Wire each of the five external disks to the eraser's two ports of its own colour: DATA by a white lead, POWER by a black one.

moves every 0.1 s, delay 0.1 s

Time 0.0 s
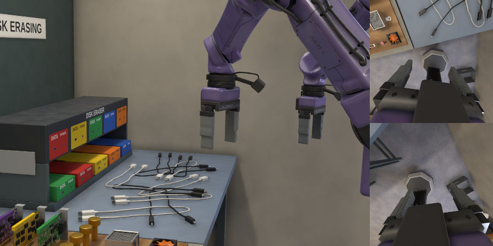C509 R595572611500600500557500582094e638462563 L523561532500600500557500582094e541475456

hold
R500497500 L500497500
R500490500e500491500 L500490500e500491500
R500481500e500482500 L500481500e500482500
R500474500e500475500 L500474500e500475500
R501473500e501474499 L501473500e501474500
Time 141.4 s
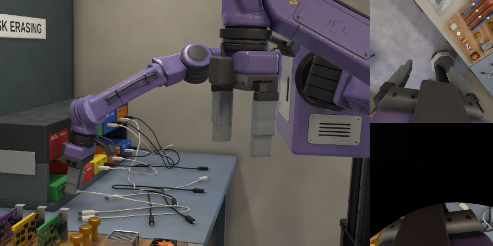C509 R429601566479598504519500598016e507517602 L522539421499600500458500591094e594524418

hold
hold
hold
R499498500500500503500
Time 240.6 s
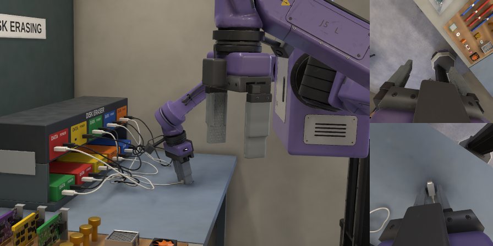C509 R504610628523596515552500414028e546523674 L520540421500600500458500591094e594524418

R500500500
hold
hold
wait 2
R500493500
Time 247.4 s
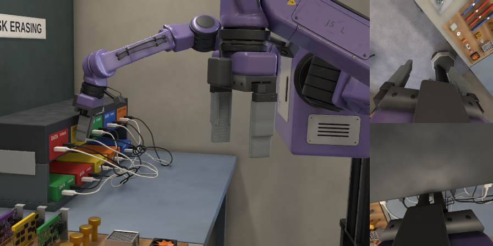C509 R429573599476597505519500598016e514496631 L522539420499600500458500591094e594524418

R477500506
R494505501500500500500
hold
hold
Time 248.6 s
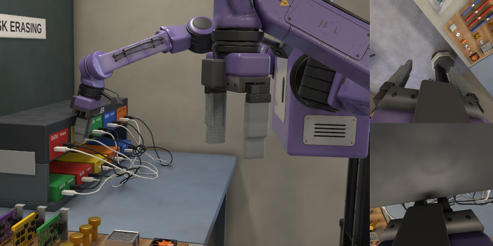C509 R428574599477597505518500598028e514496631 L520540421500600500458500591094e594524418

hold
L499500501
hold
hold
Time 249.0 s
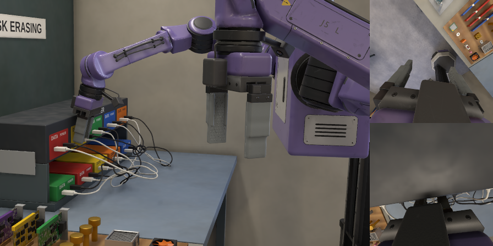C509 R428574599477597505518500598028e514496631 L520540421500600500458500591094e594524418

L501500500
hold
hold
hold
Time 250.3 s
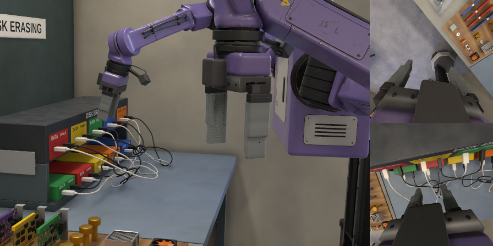C509 R449556600474597505518500598050e530478643 L520540421500600500458500591094e594524418

R561474506500500500500
R547481505500500500500
R533486503
R518492502
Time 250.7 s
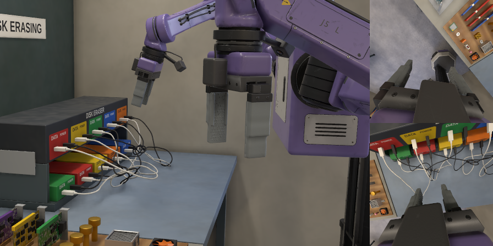C509 R471546602472596505519501598050e547470653 L520539421500600500458500591094e594524418

R508496501
R502499501
hold
hold
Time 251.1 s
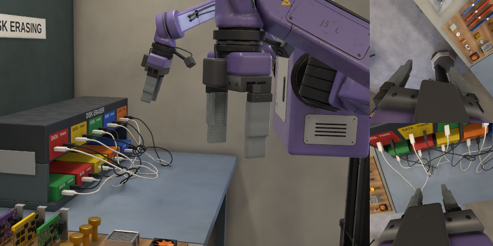C509 R476544603473596505519500598050e551469654 L520540421500600500458500591094e594524418

hold
hold
hold
R500500500
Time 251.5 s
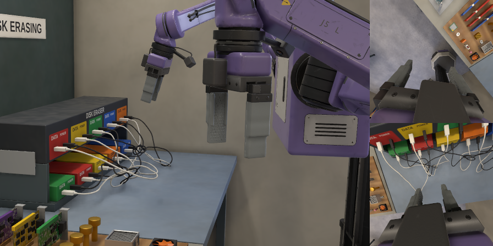C509 R476544603473596505519500598050e551469654 L520540421500600500458500591094e594524418

hold
hold
hold
hold
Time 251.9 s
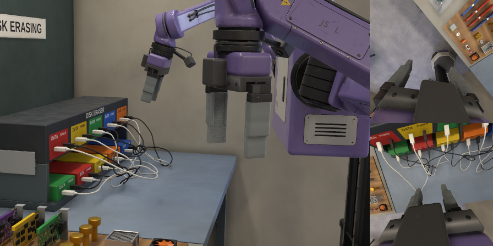C509 R476544603473596505519500598050e551469654 L520540421500600500458500591094e594524418

done
